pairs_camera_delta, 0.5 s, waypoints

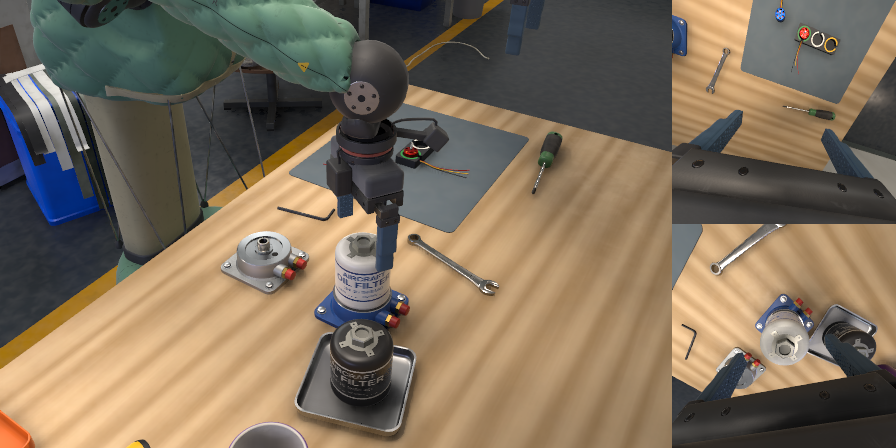R 36 12 790, 1 80 60, 39 56 -74, 110. L 287 -291 932, 1 79 61, 46 -54 70, 110. Camera 624, -1 -80 -61

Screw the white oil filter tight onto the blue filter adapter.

R: position x=+0 y=-62 z=-48 rotation rx=+0.1 ry=-0.1 rz=+0.1 | L: position x=+0 y=+1 z=+0 rotation rx=+0.1 ry=+0.0 rz=+0.0
